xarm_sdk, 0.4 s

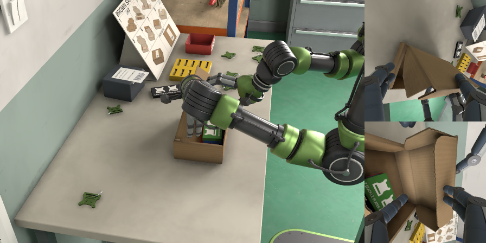R 468 -29 151, 92 8 -38, 38 4 93, 70, tips 0 -44 145, 12 44 147, -12 43 146. L 510 62 158, 21 -48 -85, 38 -77 52, 121, tips 0 70 145, 12 -68 146, -12 -68 146. Base. Camera 237 1024 868, 24 -77 -60, -96 -29 -1
right.set_servo_cartesian([468.0, -29.5, 150.6, 112.3, 0.2, 95.3])
right.set_gripper_position(474)
right.move_thumb(0.0, -43.9, 145.3)
right.move_index(11.5, 43.7, 146.5)
right.move_middle(-11.5, 43.3, 146.3)
left.set_servo_cartesian([509.6, 61.9, 158.3, 148.7, 1.1, 25.5])
left.set_gripper_position(814)
left.move_thumb(0.0, 69.9, 145.3)
left.move_index(11.5, -68.1, 146.4)
left.move_middle(-11.5, -68.0, 146.4)
base.move(0.0, 0.0, 0.0)

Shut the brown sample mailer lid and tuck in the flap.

right.set_servo_cartesian([438.0, -32.6, 134.7, 122.1, 0.2, 96.2])
right.set_gripper_position(470)
right.move_index(11.5, 41.6, 147.1)
right.move_middle(-11.5, 43.2, 146.3)
left.set_servo_cartesian([482.3, 59.6, 151.5, 150.7, -1.4, 26.1])
left.set_gripper_position(810)
left.move_thumb(0.0, 69.1, 145.8)
left.move_index(11.5, -68.6, 147.1)
left.move_middle(-11.5, -67.4, 147.1)
base.move(0.0, 0.1, 0.0)
